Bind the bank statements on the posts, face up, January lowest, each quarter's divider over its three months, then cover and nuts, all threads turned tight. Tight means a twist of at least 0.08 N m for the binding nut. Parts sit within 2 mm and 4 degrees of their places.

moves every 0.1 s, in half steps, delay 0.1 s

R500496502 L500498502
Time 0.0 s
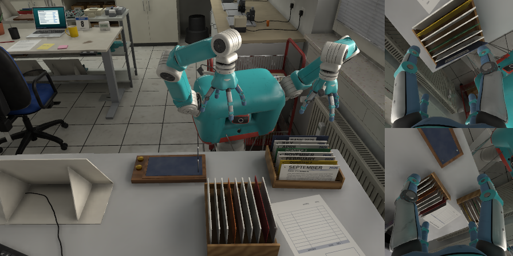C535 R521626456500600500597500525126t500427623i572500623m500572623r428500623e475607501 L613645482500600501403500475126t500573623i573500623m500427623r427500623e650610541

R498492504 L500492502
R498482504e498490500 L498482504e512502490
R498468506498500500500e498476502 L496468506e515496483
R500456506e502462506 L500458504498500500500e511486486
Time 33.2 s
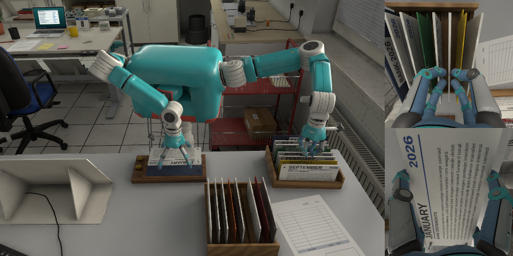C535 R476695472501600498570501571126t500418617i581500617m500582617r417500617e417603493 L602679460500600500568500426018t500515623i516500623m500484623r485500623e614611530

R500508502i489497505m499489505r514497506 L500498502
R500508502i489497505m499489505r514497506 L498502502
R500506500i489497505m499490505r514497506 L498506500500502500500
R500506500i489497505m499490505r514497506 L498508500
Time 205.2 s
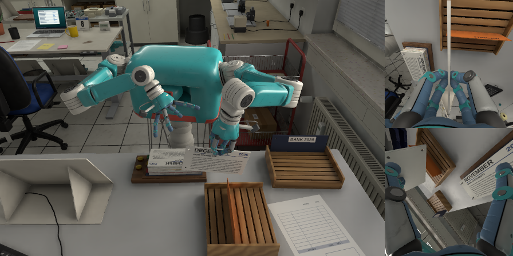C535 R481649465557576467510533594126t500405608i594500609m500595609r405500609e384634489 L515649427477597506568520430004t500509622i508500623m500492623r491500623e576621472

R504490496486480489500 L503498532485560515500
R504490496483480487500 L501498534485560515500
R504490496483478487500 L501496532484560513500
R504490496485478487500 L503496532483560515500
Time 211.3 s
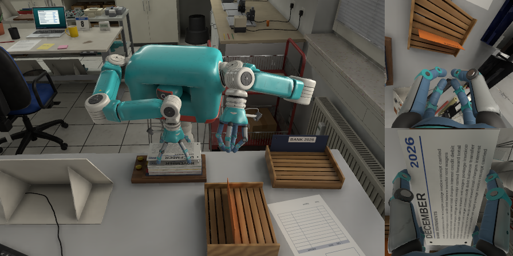C535 R475688472501600501570499571126t500418617i581500618m500581618r417500617e405643487 L523644422488588453595496468016t500515623i515500623m500485623r486500623e590623480

Rt499511505i486498506m499489505r515498507 L503508472522442511500
Rt499511505i486497506m499489505r515498507 L503524472524442511500
Rt499511505i486497506m499489505r515498507 L503544470524442509500
Rt499511505i486497505m498489504r515497506 L505568470524442509500
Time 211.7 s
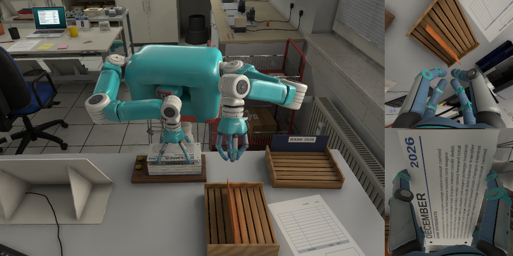C535 R475689472501600500570499571126t500418617i581500618m500581618r417500617e405643487 L524648416499595467599505513016t500515623i515500623m500485623r486500623e580623473

Rt499511505i487497505m498490504r515497506 L505586470526444511500
Rt499511505i486497505m498490504r515497506 L505594470528444511500
Rt499511505i486497506m498489505r515497506 L503588472526448509500
Rt499511505i486497506m499489505r514497506 L501570476520458507500e457556484
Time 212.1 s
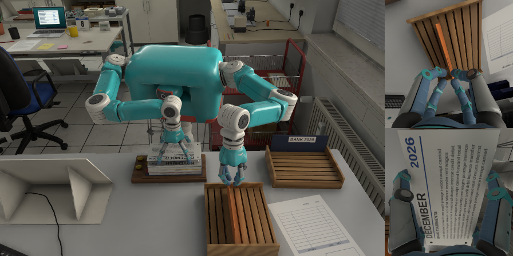C535 R475689472501600500570499571126t500418617i581500618m500581617r417500617e405643487 L525668409502599489584504555016t500515623i515500623m500485623r486500623e571631468

Rt499511505i486497506m499489505r514497506 L503552484514470505500e457566486
Rt499511505i486497506m499489505r514497506 L504532494510482504500e472550495
Rt499511505i486497506m499489505r514497506 L502512500504492502500e488522498
Rt499511505i486497506m499489505r514497506 Le498506500
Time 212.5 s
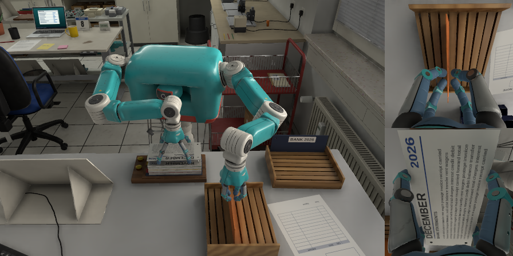C535 R475688472501600500570499571126t500418617i581500618m500581617r417500617e405643487 L525678406500600500571500571016t500515623i515500623m500485623r486500623e563642466

Rt499511505i486497506m499489505r514497506 L500498500
Rt499511505i486497506m499489505r514497506
Rt499511505i486497506m499489505r514497506
Ri486497506m499489505r514497506
Ri486497506m499489505r514497506
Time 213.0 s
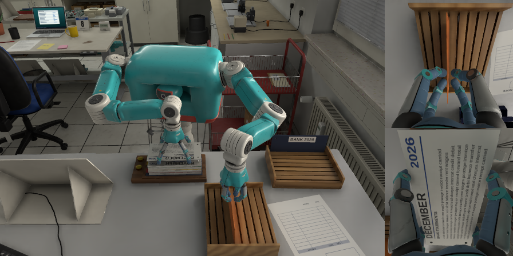C535 R475688472501600500570499571126t500418617i581500618m500581617r417500617e405643487 L526679406500600500571500571016t500515623i515500623m500485623r486500623e562643466

Ri486497506m499489505r514497506
R502500498498500500500i486497506m499489505r514497506 L498500502
R502500498496500502500i485497506m499489505r514497506 L498504502
Ri485497506m499489505r513497506 L498506502
Ri485497506m499489505r513497506 L496506502
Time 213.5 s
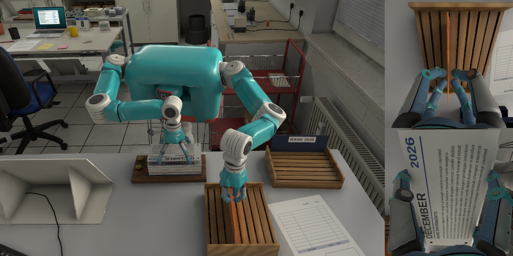C535 R476689471500600499570501571126t500418617i581500618m500581617r417500617e406643487 L525680406500600500571500571016t500515623i515500623m500485623r486500623e562643466

R500500502i486497506m499489505r513497506 L496508502
R500502502i486497506m499489505r513497506 L498508500
R502504502i486497506m499489505r513497506 L500508500
R502504502i485497506m499489505r513497506 L500508502
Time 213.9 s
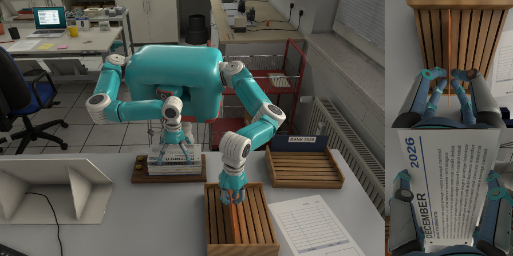C535 R476690471500600499570501571126t500418617i581500618m500581617r417500616e406643487 L525682406500600500571500571016t500515623i515500623m500485623r486500623e562645466

R500506502i485497506m499489505r513497506 L502508502
R500506502i485497506m499489505r513497506 L502508502
R500506500i485497506m499489505r513497506 L500508502
R500508500i485497506m499489505r513497506 L500508502
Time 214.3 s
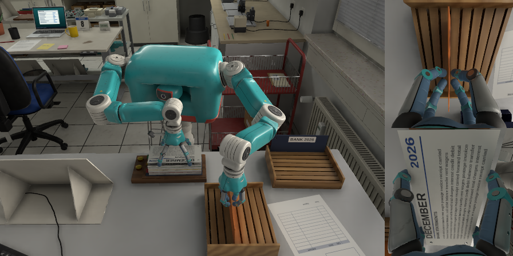C535 R476691471500600499570501571126t500418617i581500618m500581617r417500616e406644487 L525684406500600500571500571016t500515623i515500623m500485623r486500623e562646466

R500508502i485497506m499489505r513497506 L500504502
R500508502i485497506m499489505r513497506 L500500502
R500496502i485497506m499488505r514497506 L500496502
R500492502500500502500i485497506m499488505r514497506
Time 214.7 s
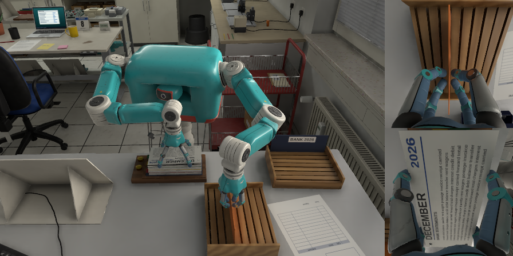C535 R476693471501600499570500571126t500418618i581500618m500582617r417500616e405645487 L525686406500600500571500571016t500515623i515500623m500485623r486500623e562647466

Ri485497506m499489505r514497506
Ri485497506m499489505r513497506
Ri485497506m499489505r513497506
Ri485497506m499489505r513497506
R500498502i485497506m499489505r513497506
R500502502i485497506m499489505r513497506
